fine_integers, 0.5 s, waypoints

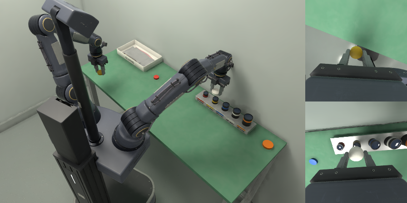R 545 -411 973, 0 0 -100, -30 -95 0, 46. L 349 257 981, 0 1 -100, 0 -100 -1, 38. Base. Camera -549 -680 2002, 59 37 -72, 52 -86 -2
54483,-41055,97291,-31026,4772,81,4650,34944,25653,98145,-31358,-13,-44,3810,0,0,0

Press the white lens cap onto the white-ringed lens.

51491,-52237,97270,-31049,4783,78,3676,34943,25646,98143,-31358,-13,-38,2845,0,-17,2
